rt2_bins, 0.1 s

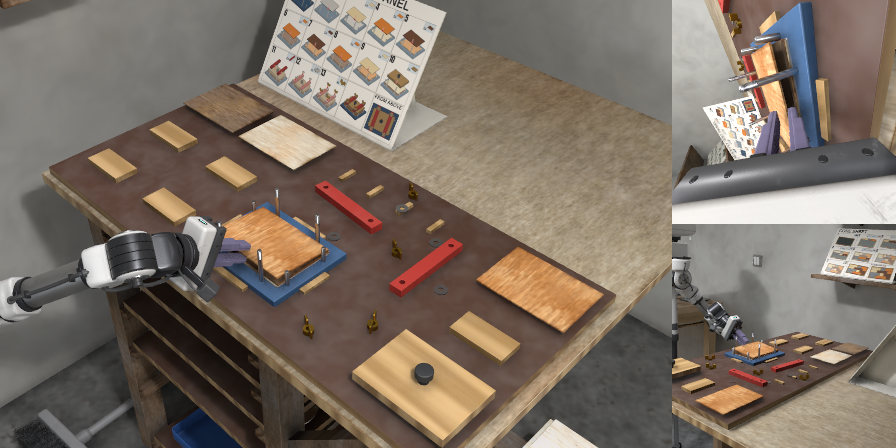R 682 -193 936, 80 -35 -49, -45 20 -87, 13. Base. Camera -219 -718 1837, 72 28 -63, 36 -93 0

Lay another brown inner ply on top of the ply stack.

0 125 129 129 128 128 128 224 128 128 128
